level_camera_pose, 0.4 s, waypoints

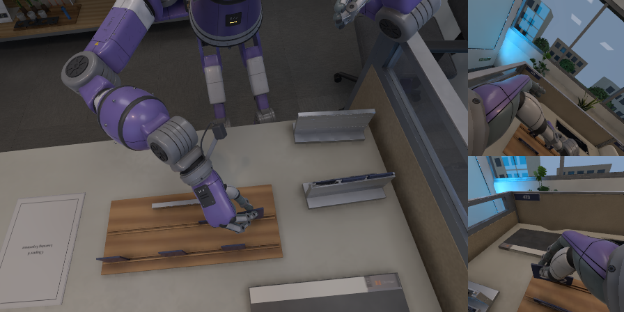R -6 557 162, 56 82 6, 10 0 -100, 0, tips 15 39 124, 24 53 126, 6 55 125, -10 42 56. L 92 224 385, -75 34 -57, -62 -7 78, 96, tips 15 12 123, 21 -106 124, 4 -106 125, -13 -107 122. Base. Camera 729, -6 88 47, 100 7 0
R498639290556582506510500400000t500500500i500500500m500500500r500500500 L523556346425534443438493578096t500500500i500500500m500500500r500500500 B500500500

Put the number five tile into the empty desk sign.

R521638301560580507511501401000t502508497i499494498m501497499r500501499
